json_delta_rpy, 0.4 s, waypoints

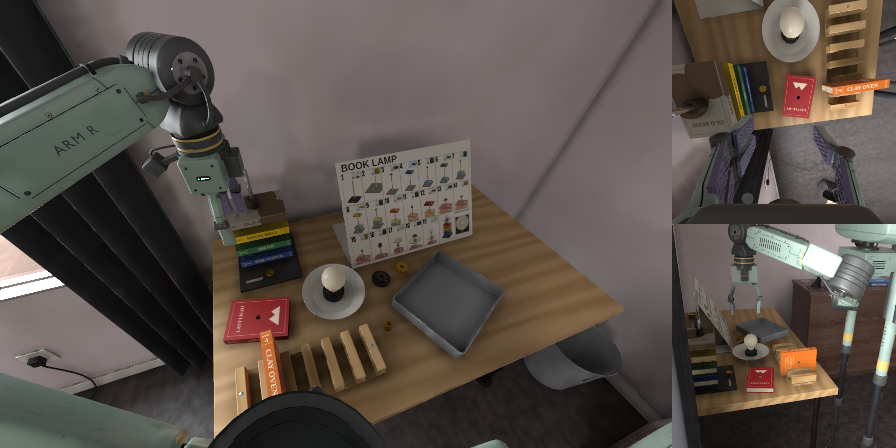R 624 38 294, 0 0 -100, -99 15 0, 73. Base. Head -20 44. Camera 233 -27 622, 68 -24 -70, -33 -94 0

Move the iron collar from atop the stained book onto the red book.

{"arm": {"position": {"x": 84.2, "y": -21.7, "z": 42.3}, "rotation": {"roll": 0.1, "pitch": -0.4, "yaw": 9.4}, "grip": 0.50}, "base": {"forward": -0.1, "left": 0.1, "turn_left": 0.0}, "head": {"pan": 0.0, "tilt": -0.1}}
